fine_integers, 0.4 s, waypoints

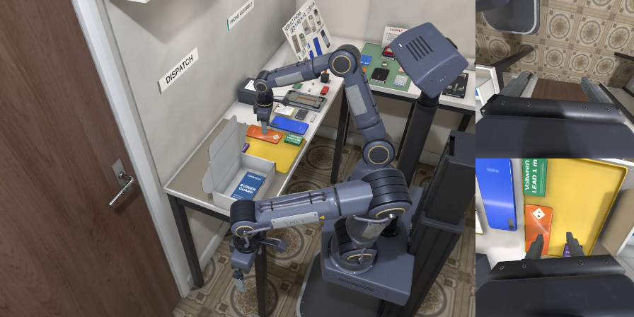R 512 -262 95, -1 0 -100, -16 99 0, 46. L 305 421 195, 0 0 -100, 0 100 0, 110. Base. Camera 60 906 1137, 33 -64 -70, -92 -39 -7
51198,-26209,9514,2514,-31220,-30,4606,30502,42128,19548,-1,-31399,26,11000,0,0,0

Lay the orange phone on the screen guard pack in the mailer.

54111,-31055,5666,-1056,-31337,-7,4606,30500,42142,19542,-1,-31405,17,11000,11,7,5
